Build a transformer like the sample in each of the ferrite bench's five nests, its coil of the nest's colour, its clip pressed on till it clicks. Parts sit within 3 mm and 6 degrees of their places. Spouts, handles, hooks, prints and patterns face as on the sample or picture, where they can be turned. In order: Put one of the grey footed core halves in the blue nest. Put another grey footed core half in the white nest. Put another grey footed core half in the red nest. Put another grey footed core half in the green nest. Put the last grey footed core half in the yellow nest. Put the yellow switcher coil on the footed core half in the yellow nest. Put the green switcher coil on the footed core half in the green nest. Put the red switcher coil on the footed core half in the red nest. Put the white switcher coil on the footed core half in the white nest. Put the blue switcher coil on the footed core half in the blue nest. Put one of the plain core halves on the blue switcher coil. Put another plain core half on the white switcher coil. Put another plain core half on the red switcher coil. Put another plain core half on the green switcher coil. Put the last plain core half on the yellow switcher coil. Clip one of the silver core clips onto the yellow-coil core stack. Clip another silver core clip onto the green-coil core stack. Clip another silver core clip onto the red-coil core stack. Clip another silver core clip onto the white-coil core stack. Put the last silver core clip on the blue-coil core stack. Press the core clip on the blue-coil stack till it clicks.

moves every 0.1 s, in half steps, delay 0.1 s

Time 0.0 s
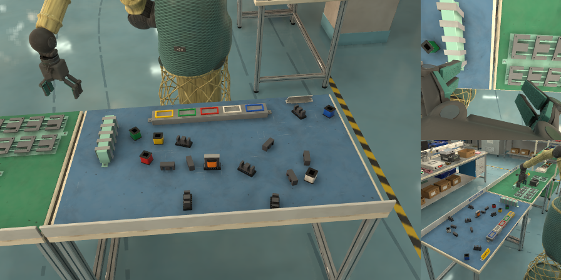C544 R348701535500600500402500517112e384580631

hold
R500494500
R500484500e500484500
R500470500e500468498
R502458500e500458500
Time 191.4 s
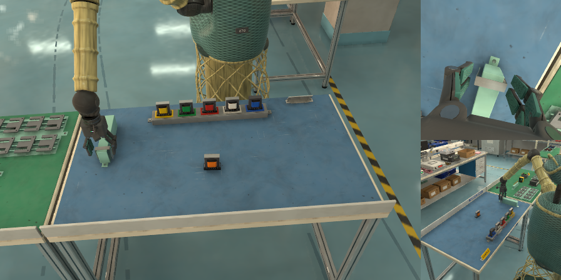C544 R386738494500600500400500494078e396593577

R500498500500500500460
R502498500500500500460
R502498500500500500460
R502500502500500500460
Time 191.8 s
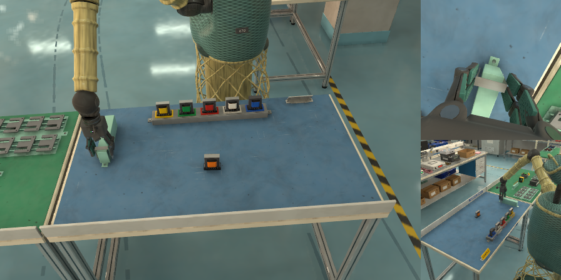C544 R386738494500600500400500494059e396593577

R500496502500500500490
R500480500500500500490
R502460500500500500490
R502436502
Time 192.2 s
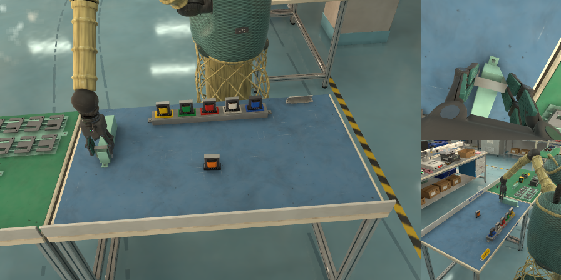C544 R386734494500600500400500494059e396590579

R508420504
R530432514
R556458526
R580478534
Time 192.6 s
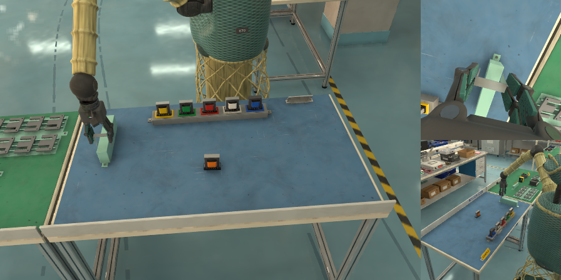C544 R392720497500600500400500494059e401580585

R596486540e544456512
R600490542
R600492544
R600494544
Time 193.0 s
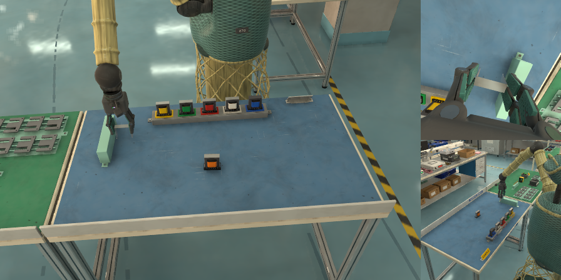C544 R413718506499600500400499494059e413570587

R600492542
R600492542
R600492542e554470508
R600492542
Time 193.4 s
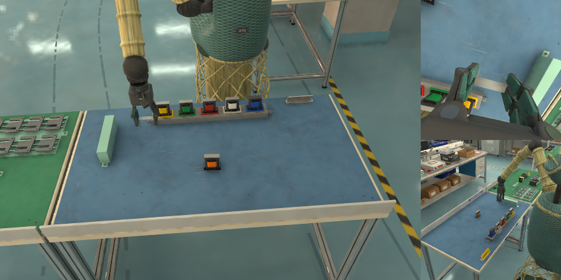C544 R438716517499600500400499494059e427562588

R600492542500498498500
R600494544
R600494544
R600492542
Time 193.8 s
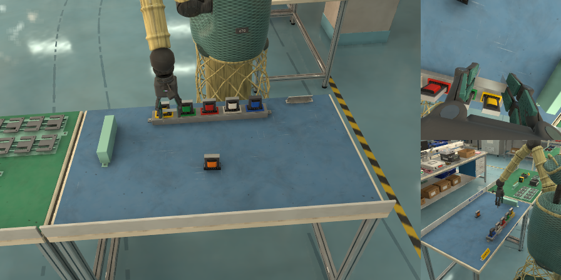C544 R457715525499600500400499493059e442556589

R600492542
R600492542
R600492542e560484512
R600494542
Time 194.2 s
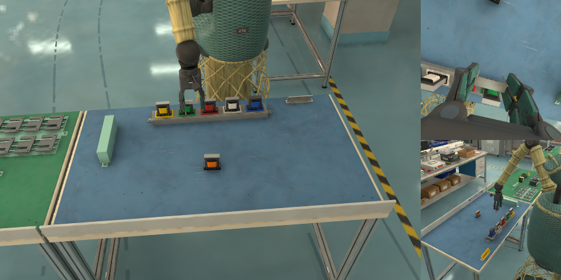C544 R479714535499600500400499493059e459552592

R598494542
R600492542
R602492542
R600492542
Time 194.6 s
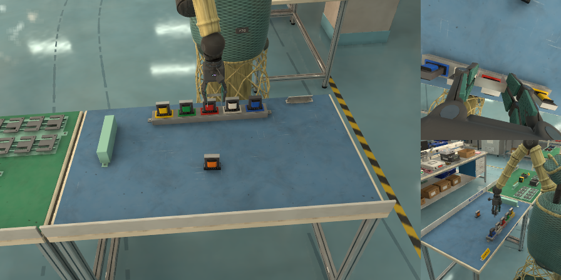C544 R501712544499600500400499493059e475549597

R600492540
R600492540
R600494542
R602496542
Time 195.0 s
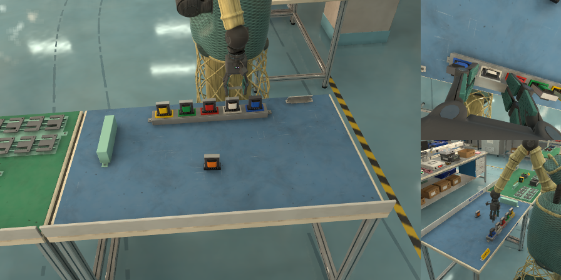C544 R522711554499600500400499493059e491548603

R596500540e550504516
R572510528e538508504
R544516516
R522512506
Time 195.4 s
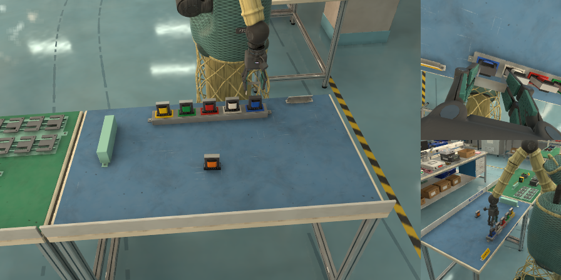C544 R538713561499600500400499493059e502550605

hold
hold
hold
R500506500
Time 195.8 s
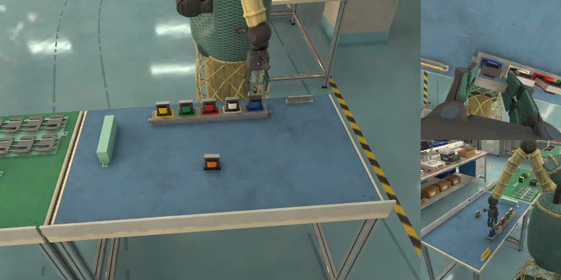C544 R539713561500600500400500493059e502550605

R500512500
R500516500
R500520500
R500526500
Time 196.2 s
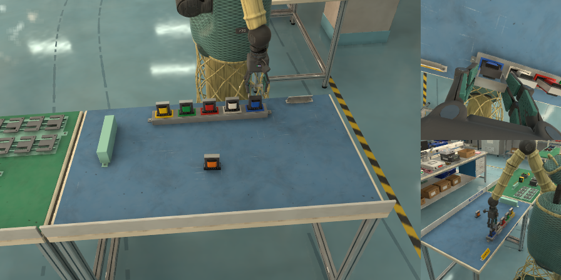C544 R539717561500600500400500493059e504552602

R502532500
R502536500
R500538502
R500534500
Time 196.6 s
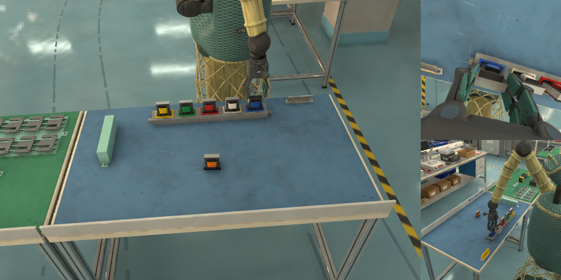C544 R539725561500600500400500493059e509556597

R500528500
R500522500
R500518502
R500514500
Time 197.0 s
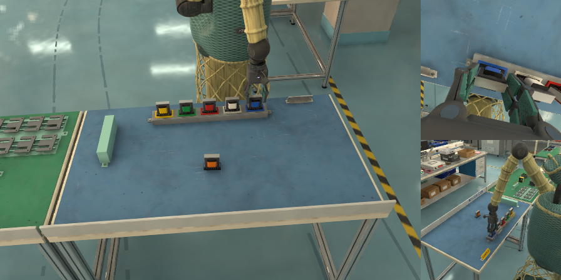C544 R539730561500600500400500493059e512559594

R500514500
R500516500
hold
R500508500
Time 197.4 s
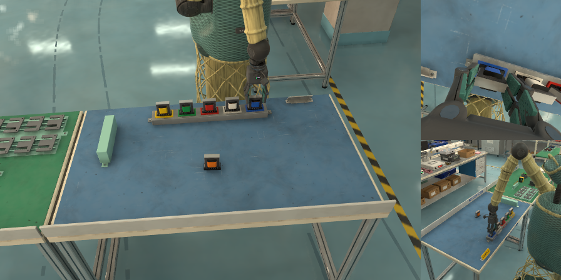C544 R539730561500600500400500493059e512560594

R500500500
R500494500
R500490502
hold
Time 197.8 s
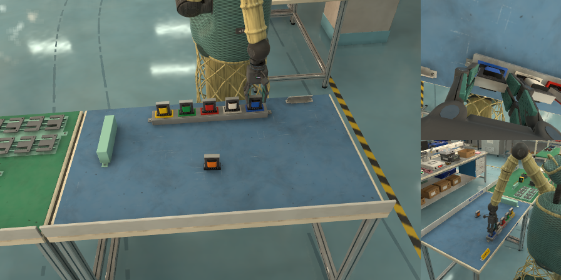C544 R539729561500600500400500493059e511559595

hold
hold
R500504498
R500506500
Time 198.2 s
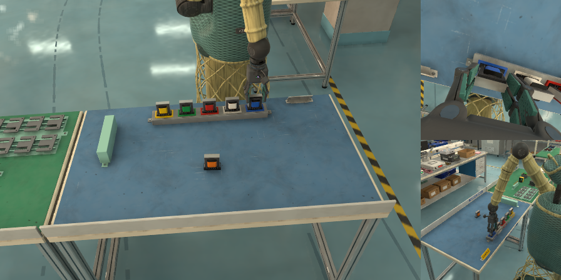C544 R539729561500600500400500493059e511559594

R500506500
R500504500
hold
R500502500
hold
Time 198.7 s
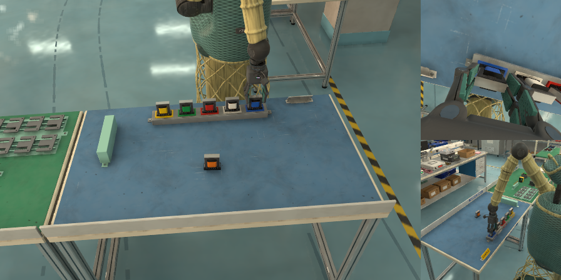C544 R539730561500600500400500493059e512560594

hold
R500498500
R500496500500500500510
hold
hold
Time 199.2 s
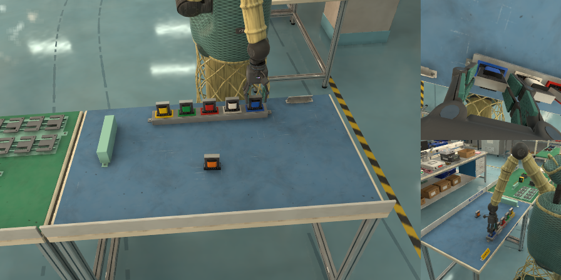C544 R539729561500600500400500493069e511559594

hold
R502496500
R500476502
R500458502
R498468502
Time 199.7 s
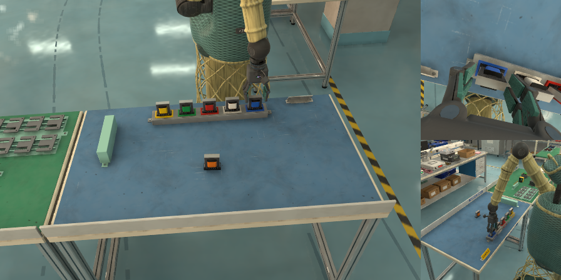C544 R539726561500600500400500493069e509556597

R500486500
hold
hold
R500500502500500500469
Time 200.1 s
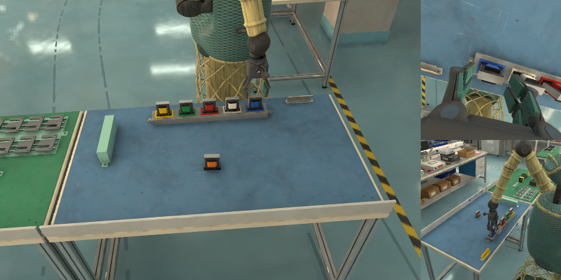C544 R539723561500600500400500493069e508555599

hold
hold
hold
R500500500
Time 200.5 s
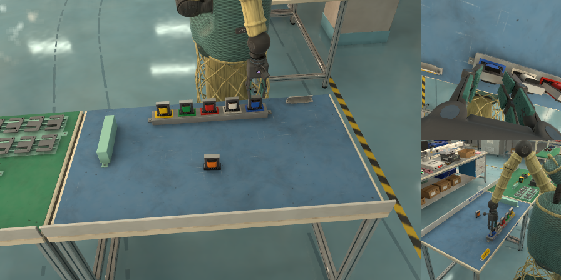C544 R539723561500600500400500493038e508555599

R500504500
R500510500
R500516500
R500520500
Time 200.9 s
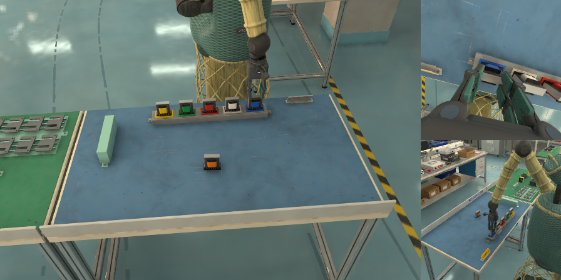C544 R539724561500600500400500493039e509556597

R500526500
R500532500
R500532500500500500497
R498530500500500500507
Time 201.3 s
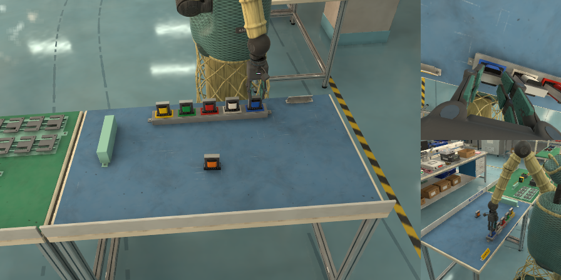C544 R539725561500600500400500493040e509556597

R498518500
R500506500
R500496500
R500490500500500500531
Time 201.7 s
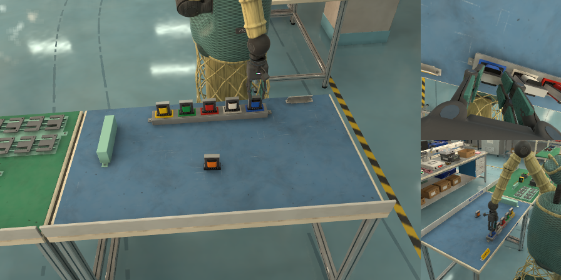C544 R539724561500600500400500493037e509556598

hold
R500496500
hold
R500502500
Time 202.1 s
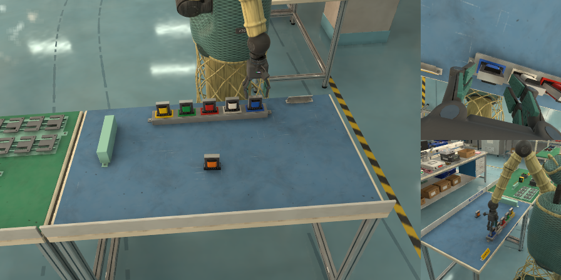C544 R539723561500600500400500493069e508555598

R500520502
R500538502
R500534498
R500516498
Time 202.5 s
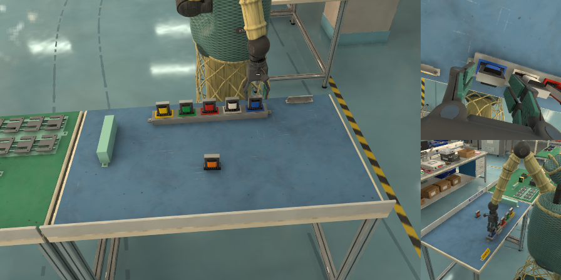C544 R539729561500600500400500493069e511559594

R500504502
hold
hold
R500500498500500500460
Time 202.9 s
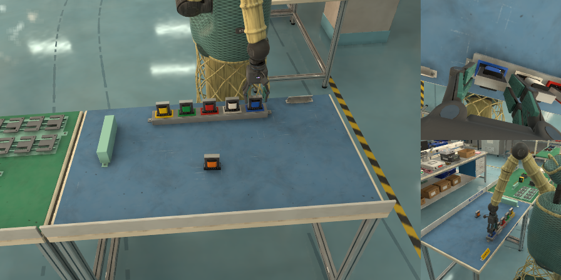C544 R539730561500600500400500493069e512559594

R500500500500500500460
R500500500500500500460
R500500500500500500490
R500500500500500500490
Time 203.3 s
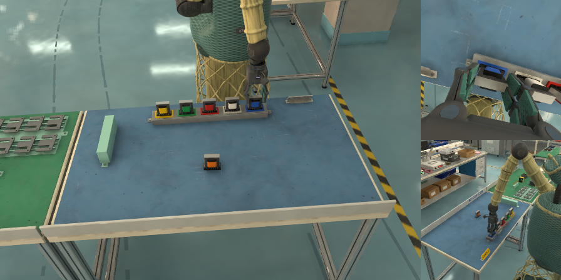C544 R539730561500600500400500493059e512559594

R500498502500500500490
R500494502
R500492500
R500492500
hold
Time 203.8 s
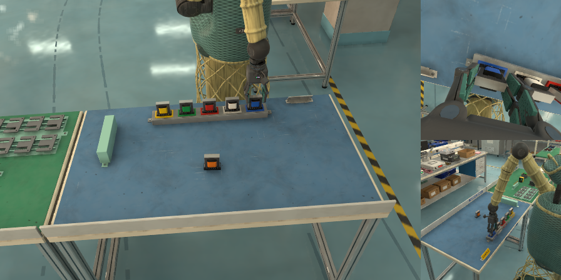C544 R539729561500600500400500493059e511559595

hold
hold
R500502502
R500504502
R500504500
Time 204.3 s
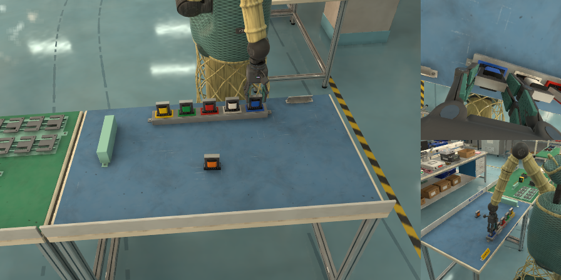C544 R539729561500600500400500493059e512559594

R500502500
hold
hold
R500502502500500500515
